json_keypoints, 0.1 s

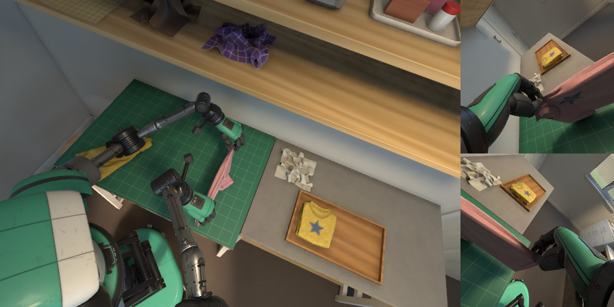R 418 4 228, -1 2 -100, 66 -75 -2, 0, tips 14 46 122, 22 59 126, 4 58 125, -13 53 122, -27 55 109. L 634 177 230, 11 -15 -98, -63 76 -19, 0, tips 17 -46 121, 21 -60 126, 4 -56 124, -13 -53 122, -28 -55 109. Base. Camera 320 -176 1007, 33 37 -87, 87 -49 12
{"right": {"points": [419.7, 1.8, 348.2, 411.6, 11.1, 228.4, 424.8, -3.9, 228.1], "thumb": [14.5, 45.6, 121.8], "index": [22.5, 59.2, 125.8], "middle": [4.3, 58.4, 125.0], "ring": [-12.6, 53.0, 121.9], "little": [-27.1, 55.2, 108.8]}, "left": {"points": [620.5, 194.4, 347.8, 627.9, 184.2, 228.0, 640.5, 169.1, 231.8], "thumb": [17.0, -46.4, 121.4], "index": [21.1, -60.2, 125.7], "middle": [3.9, -55.9, 123.7], "ring": [-12.7, -53.2, 121.5], "little": [-27.6, -55.4, 109.3]}, "base": [0.0, 0.0, 0.000]}

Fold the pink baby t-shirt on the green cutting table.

{"right": {"points": [410.7, 13.6, 331.7, 400.3, 24.9, 212.3, 413.5, 9.9, 211.4], "thumb": [17.5, 63.3, 113.5], "index": [20.6, 44.6, 120.1], "middle": [4.7, 51.8, 121.9], "ring": [-12.6, 53.4, 121.9], "little": [-27.2, 55.6, 108.8]}, "left": {"points": [611.8, 205.9, 332.3, 617.1, 197.6, 212.2, 629.7, 182.4, 215.5], "thumb": [17.8, -62.1, 113.6], "index": [20.1, -45.4, 120.4], "middle": [4.7, -53.1, 122.0], "ring": [-12.7, -53.2, 121.6], "little": [-27.6, -55.3, 109.3]}, "base": [0.0, 0.1, 0.000]}
